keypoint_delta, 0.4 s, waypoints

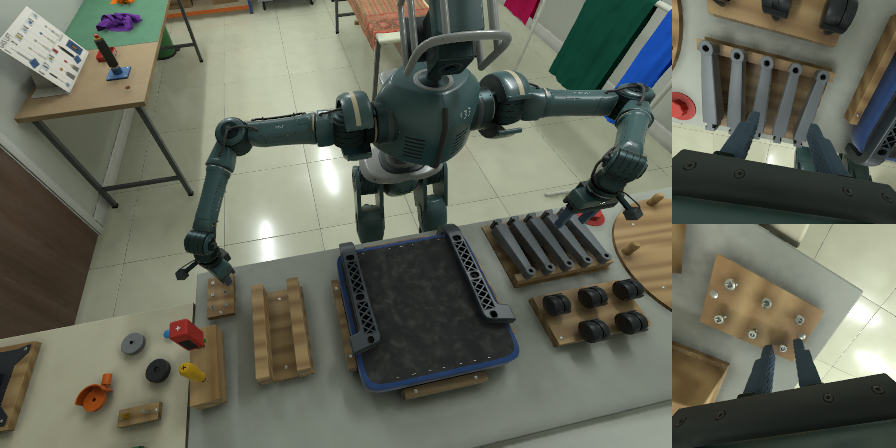R -372 921 451, 0 100 0, -78 0 63, 25. L 618 746 523, 0 100 0, -98 0 -19, 60. Base. Camera 968, -2 82 58, 100 3 0

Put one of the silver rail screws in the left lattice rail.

R501505500496499502503499496 B500500500
